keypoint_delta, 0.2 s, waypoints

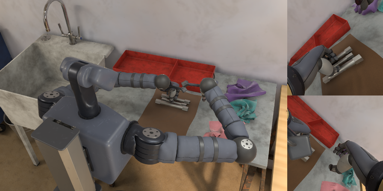R 239 1010 1069, 4 99 16, 24 -17 96, 45, tips 15 17 124, 21 77 126, 4 77 125, -13 77 121, -28 79 110. L 94 1101 1141, 0 100 -1, -45 0 -89, 22, tips 15 -29 124, 21 -65 125, 4 -66 125, -13 -65 122, -28 -64 110. Base. Camera 1141, -4 68 73, 100 6 0

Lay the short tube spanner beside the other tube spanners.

R500500500499501496501499504t500500500i500500499m500500500r500500500l500500500 L496480502498499493505499506t500505501i500496500m500497500r500495500l500493500 B500500500
